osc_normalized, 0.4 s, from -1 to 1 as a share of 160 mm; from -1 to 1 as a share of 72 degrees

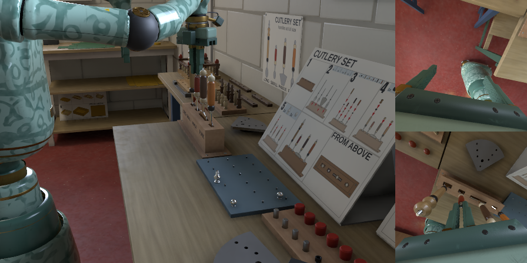R 569 -13 192, 1 0 -100, 63 -78 0, 9. L 387 317 190, 0 0 -100, 0 -100 0, 110. Base. Camera 295 -1134 402, 22 92 -33, 97 -24 -1

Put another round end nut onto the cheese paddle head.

[0.003, 0.000, 0.008, 0.001, 0.000, -0.506, 1.00, 0.000, 0.000, 0.000, 0.000, 0.000, 0.000, -1.00, 0.000, 0.000, 0.000]
